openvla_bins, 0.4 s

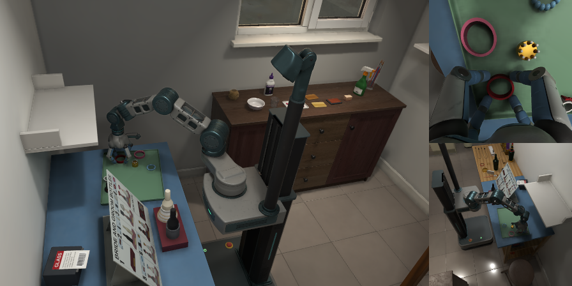R -490 75 1816, -8 80 60, -62 43 -66, 61, tips 0 -41 157, 39 0 157, 0 39 157, -39 0 157. Base. Camera 1211, 8 -80 -60

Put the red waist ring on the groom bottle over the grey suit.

128 128 128 128 128 128 62 128 130 128 125 128 127 128 125 127 132 128 127 128 128 128
